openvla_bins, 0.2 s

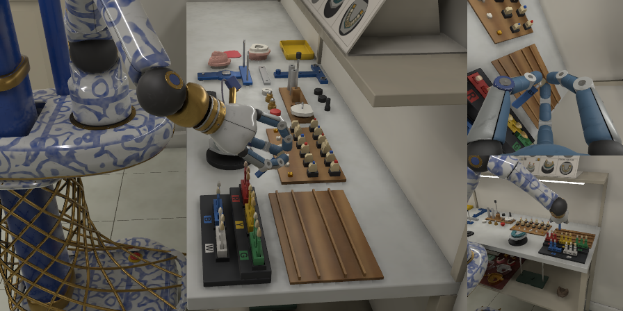R 84 -8 882, 77 35 54, 54 10 -84, 9, tips 0 -14 146, 9 6 145, -11 7 146. Base. Camera 596, 0 -86 -52

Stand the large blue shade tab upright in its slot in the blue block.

115 124 117 138 140 103 12 128 128 128 128 128 128 128 128 128 128 128 128
